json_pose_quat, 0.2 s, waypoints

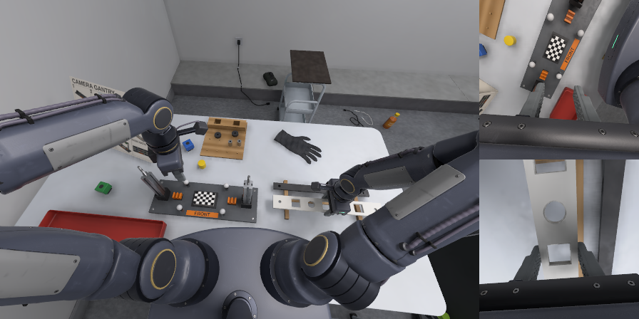R 275 -326 84, 0 -1 -100, 100 -9 0, 51. L 303 168 311, 0 0 -100, -97 -26 0, 42. Base. Head 0 58. Camera 41 -1 786, 53 0 -85, 0 -100 0
{"right": {"position": [0.275, -0.326, 0.084], "rotation": [0.002, 0.738, 0.675, -0.002], "gripper": 0.051}, "left": {"position": [0.303, 0.168, 0.311], "rotation": [0.003, 0.793, -0.610, 0.000], "gripper": 0.042}, "base": [0.000, 0.000, 0.000], "head": [0.002, 1.011]}

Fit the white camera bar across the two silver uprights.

{"right": {"position": [0.282, -0.311, 0.136], "rotation": [-0.001, 0.738, 0.675, -0.001], "gripper": 0.038}, "left": {"position": [0.297, 0.223, 0.312], "rotation": [0.000, 0.793, -0.609, -0.002]}, "base": [0.000, 0.000, 0.001], "head": [0.002, 1.009]}
